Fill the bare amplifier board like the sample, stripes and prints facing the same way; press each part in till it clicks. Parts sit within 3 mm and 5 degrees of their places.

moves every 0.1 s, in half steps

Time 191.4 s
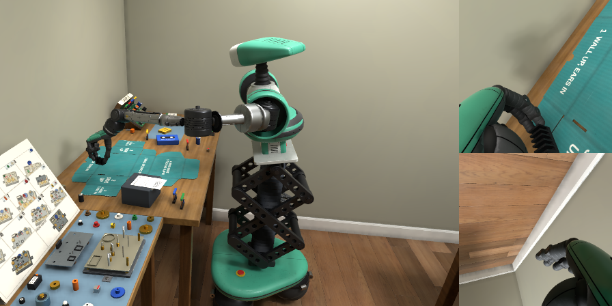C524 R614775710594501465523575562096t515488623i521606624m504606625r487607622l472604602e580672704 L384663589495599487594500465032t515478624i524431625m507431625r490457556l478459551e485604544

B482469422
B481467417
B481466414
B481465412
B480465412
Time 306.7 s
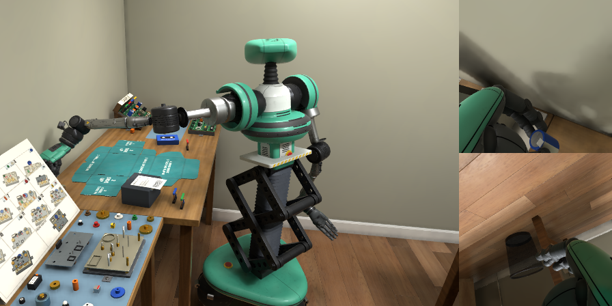C524 R651775636539501408560576526096t515488623i521606624m504606625r487607622l472604602e625672656 L350667544491599489564514576018t515471624i524439626m506437625r490458557l478458551e455608556

hold
L501502501
hold
hold
hold
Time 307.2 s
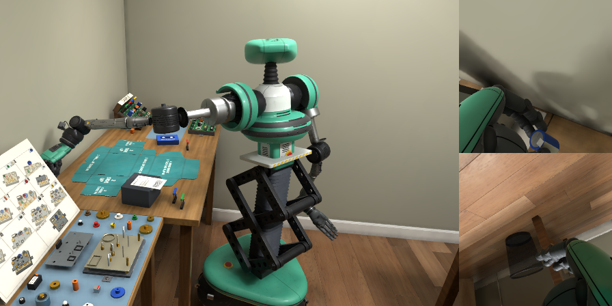C524 R651775636539501408560576526096t515488623i521606624m504606625r487607622l472604602e625672656 L350668544491599489564514576018t515471624i524439626m506438625r490457556l478458550e455608556

L507494527501504499500
L517490559501510499500
L528490596500518500500
L537492616500522500500
L542494627500524500500
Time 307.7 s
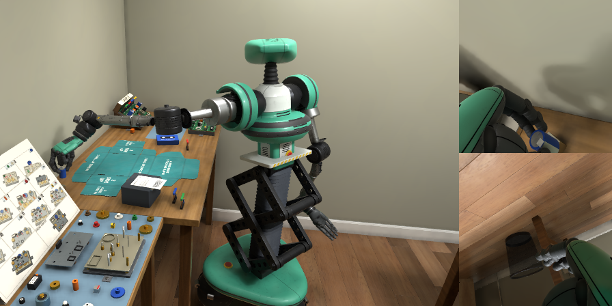C524 R651775636539501408560576526096t515488623i521606624m504606625r487607622l472604602e625672656 L355666561490599490571514569018t515471624i524439626m506438625r490457556l478458550e458608552

L545494630500524500500
L548496630501524499500
L549496632501524499500
L552498629501524499500
L554498627501526499500
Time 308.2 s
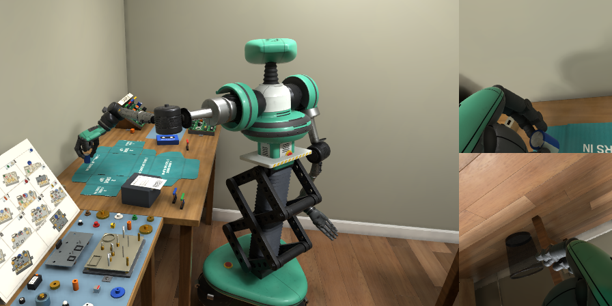C524 R651775636539501408560576526096t515488623i521606624m504606625r487607622l472604602e625672656 L369665596488599493585514551018t515471624i524439626m506438625r490457556l478458550e458607552

L555498626500526497500
L558498626499526499500
L562500624500524500500
L564498623501524499500
L566500620501526499500e472500540
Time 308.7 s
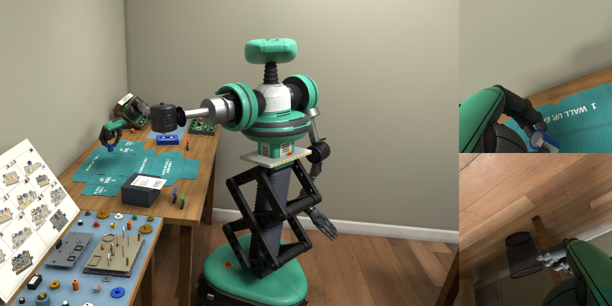C524 R651775636539501408560576526096t515488623i521606624m504606625r487607622l472604602e625672656 L384665627487599495594514531018t515471624i524439626m506438625r490457556l478458550e453608559

L568500619501526499500e470496549
L569498617500524500500
L572500617500524500500
L574500616501526499500
L575500615501526499500
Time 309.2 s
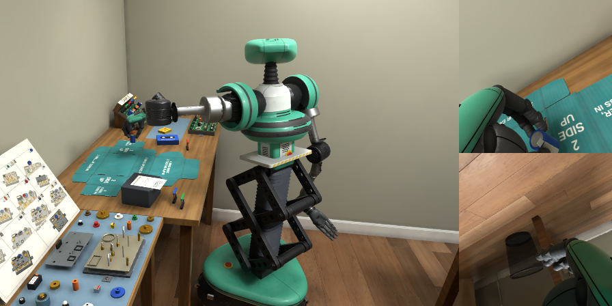C524 R651775636539501408560576526096t515488623i521606624m504606625r487607622l472604602e625672656 L402665656486599498599514510018t515471624i524439626m506438625r490457556l478458550e446608573

L578500612501524499500e476496575
L581500612500524500500e479494583
L583498609500526500500t500488497m500505498e484496586
L585500607500526500500e489502585
L588502605501526499500e494502591
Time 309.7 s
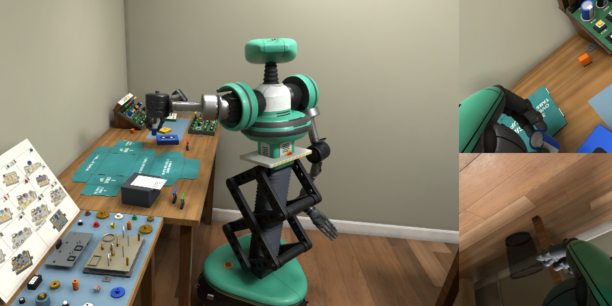C524 R651775636539501408560576526096t515488623i521606624m504606625r487607622l472604602e625672656 L423665684486599501598514489018t514471624i524439626m506437625r490457556l478458550e441607594

L589504603500524497500e500504593
L589500603501524499500e507502595
L593502602500524500500t501492498i499505498m500503498e513504595
L595504600500526500500e518506595
L596504596501526499500e525506593
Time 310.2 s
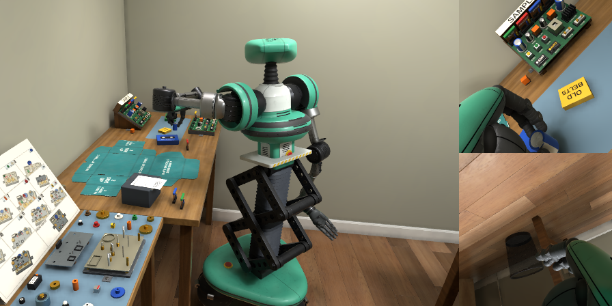C524 R651775636539501408560576526096t515488623i521606624m504606625r487607622l472604602e625672656 L444666707487599503594513470018t514472624i524439625m506437625r490457556l478458550e443608618

L598504595501524499500t502490498i499506499m500504499e533506592
L598504592503524500500t502489498e538506589
L592508583501522501500e541510581
L579508571500520500500t502488497i498507498m500505498e540510568
L559508554501514499500e533508550
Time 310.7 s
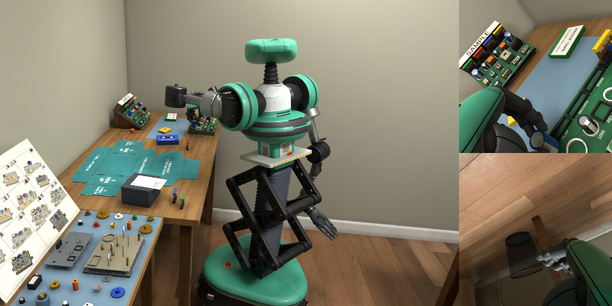C524 R651775636539501408560576526096t515488623i521606624m504606625r487607622l472604602e625672656 L469668730488599506586513451018t514471625i524439626m506437625r490457556l478458550e452610639

L542510537501510499500
L521508518
L508502506
hold
hold
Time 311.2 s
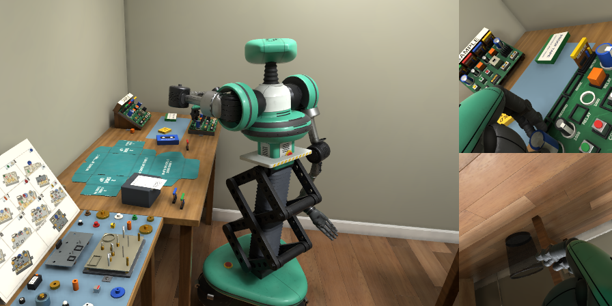C524 R651775636539501408560576526096t515488623i521606624m504606625r487607622l472604602e625672656 L473669733489599507585513448018t514471625i524439626m506437625r490457556l478458550e456611644

hold
hold
L500504497503500497500
L501508496506500494500t501491498i499506498m500503499
L501508496t501492498
L501504499503500497500i499505498l501500501
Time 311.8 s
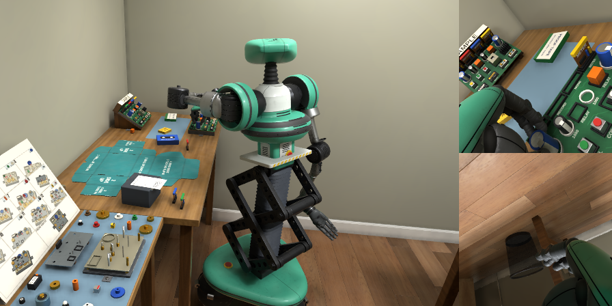C524 R651775636539501408560575526096t515488623i521606624m504606625r487607622l472604602e625672656 L473670733491599509585512449018t514472625i524439626m506437625r490457556l478458550e455612642

L501504499t501493498m500502499r500500501l501501501
L500506500l501501502
L500508500500496500500i499504499r500501502
L500506500500494500500t501493499
L500504500500500500500l500500501
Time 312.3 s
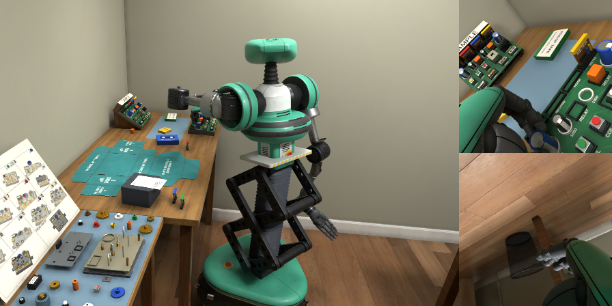C524 R651775636539501408560576526096t515488623i521606624m504606625r487607622l472604602e625672656 L473672733492599509586512451019t514472625i524439626m506437625r490458558l479459552e455613643

L500500500500508500500t501494499
L500500500500506500500
L500500500500500500500r500500501
Lm500501500l500501501
hold
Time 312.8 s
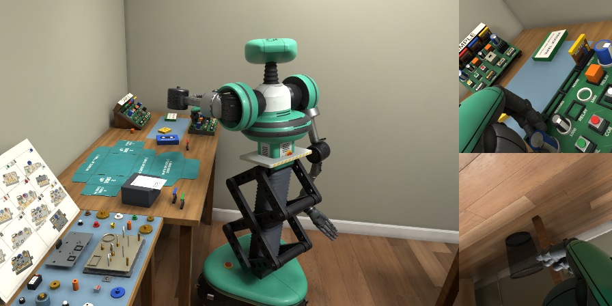C524 R651775636539501408560576526096t515488623i521606624m504606625r487607622l472604602e625672656 L473672733492599510585512449019t514472625i524439626m506437625r490458559l478459553e455613642

hold
Lt501497499i500502499
Lt500501500i500501500m500501500l500499500
Li500499500m500499500
Lt500501500i500498500m500498500
Lt500502500i500497500m500497500
